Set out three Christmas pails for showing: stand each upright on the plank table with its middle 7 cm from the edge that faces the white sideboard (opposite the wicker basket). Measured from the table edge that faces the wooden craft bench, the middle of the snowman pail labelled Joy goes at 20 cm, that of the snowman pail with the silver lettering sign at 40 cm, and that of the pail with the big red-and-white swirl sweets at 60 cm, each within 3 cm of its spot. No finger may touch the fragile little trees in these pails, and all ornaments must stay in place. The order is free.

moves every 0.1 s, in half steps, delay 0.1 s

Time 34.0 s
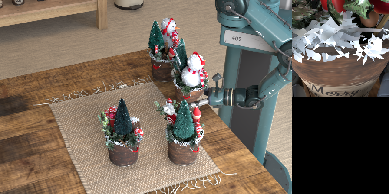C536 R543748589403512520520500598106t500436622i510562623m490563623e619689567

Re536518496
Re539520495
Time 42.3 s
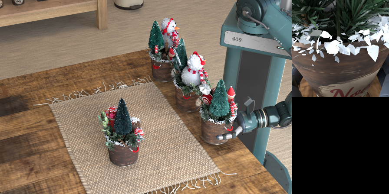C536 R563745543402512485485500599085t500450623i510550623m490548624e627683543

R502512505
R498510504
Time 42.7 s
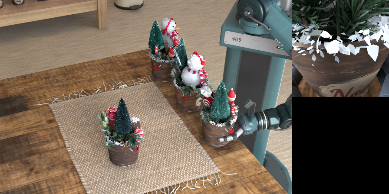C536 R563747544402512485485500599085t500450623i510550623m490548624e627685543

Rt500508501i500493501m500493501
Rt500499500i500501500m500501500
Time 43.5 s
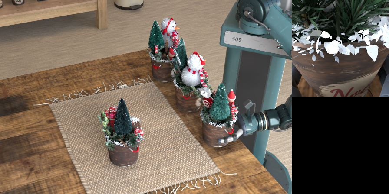C536 R563748544402512485485500599099t500443623i510557623m490555624e627685543

hold
hold
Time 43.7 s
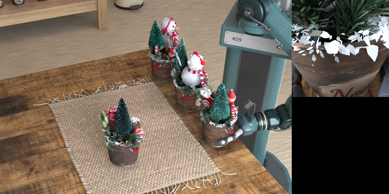C536 R563748544402512485485500599106t500437622i510563623m490563623e627685543

hold
R514500503
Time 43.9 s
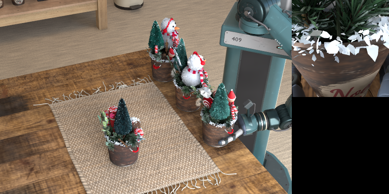C536 R563748544402512485485500599106t500436622i510563623m490563623e627685543

R530500507
R547498509
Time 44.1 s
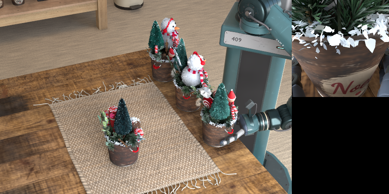C536 R565748544402512485485500599106t500436622i510563623m490563623e628685544

R562496512
R574494513
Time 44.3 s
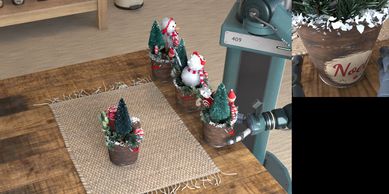C536 R573748545402512485485500599106t500436622i510563623m490563623e637684547

R580490514
R574486513
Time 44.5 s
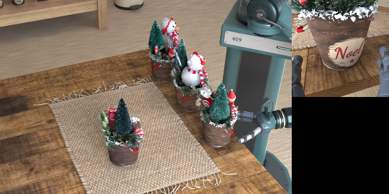C536 R580747546402512485485500599106t500436622i510563623m490563623e641684549

R562486512
R547488509
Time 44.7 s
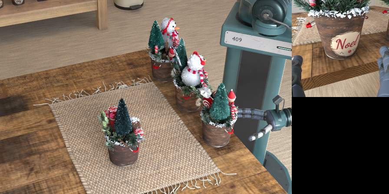C536 R590745548402512485485500599106t500436622i510563623m490563623e649681554

R530492507
R513496505
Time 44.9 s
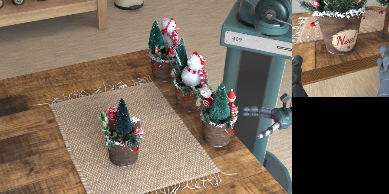C536 R593744548402512485485500599106t500436622i510563623m490563623e652680555

hold
R499498502
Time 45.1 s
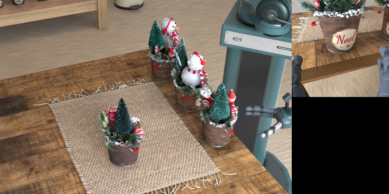C536 R594744548402512485485500599106t500436622i510563623m490563623e652680556

hold
hold
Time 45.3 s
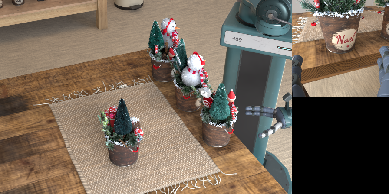C536 R594744548402512485485500599106t500436622i510563623m490563623e652680556

hold
hold
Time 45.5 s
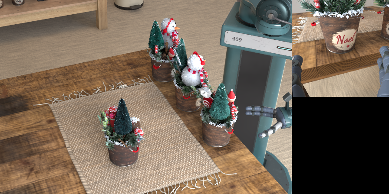C536 R594744548402512485485500599106t500436622i510563623m490563623e652680556

hold
hold
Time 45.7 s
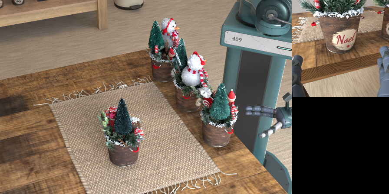C536 R594744548402512485485500599106t500436622i510563623m490563623e652680556

done
